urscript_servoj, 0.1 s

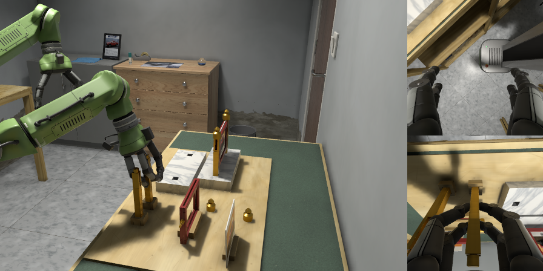R joints -1 -30 35 105 124 116 96, 412 -266 96, 26 -29 -92, 74 67 0, 9, tips 18 -13 146, 18 12 146, -18 5 143, -18 -5 143. L joints 1 -64 85 98 125 164 112, 307 128 222, -1 -30 -95, -100 2 0, 126, tips 18 74 147, 18 -74 147, -18 -74 147, -18 74 147. Torso joints 799. Base. Camera 58 -990 549, 54 75 -38, 82 -58 1
servoj([-0.0180, -0.5217, 0.6100, 1.8398, 2.1630, 2.0285, 1.6814]) # right
rq_move(236) # right
set_thumb([0.018, -0.013, 0.146]) # right
set_index([0.018, 0.012, 0.146]) # right
set_middle([-0.018, 0.005, 0.143]) # right
set_ring([-0.018, -0.005, 0.143]) # right
servoj([0.0237, -1.1180, 1.4847, 1.7051, 2.1834, 2.8677, 1.9580]) # left
rq_move(0) # left
set_thumb([0.018, 0.074, 0.147]) # left
set_index([0.018, -0.074, 0.147]) # left
set_middle([-0.018, -0.074, 0.147]) # left
set_ring([-0.018, 0.074, 0.147]) # left
set_torso([0.799])
set_base([0.000, 0.000, 0.0000])

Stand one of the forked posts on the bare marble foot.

servoj([-0.0225, -0.5407, 0.6940, 1.8596, 2.0893, 2.1510, 1.5907]) # right
rq_move(255) # right
set_thumb([0.018, 0.010, 0.134]) # right
set_index([0.018, -0.021, 0.126]) # right
set_middle([-0.018, -0.020, 0.128]) # right
set_ring([-0.018, 0.020, 0.128]) # right
servoj([0.0243, -1.1184, 1.4840, 1.7062, 2.1838, 2.8673, 1.9577]) # left
set_base([0.000, 0.000, -0.0001])
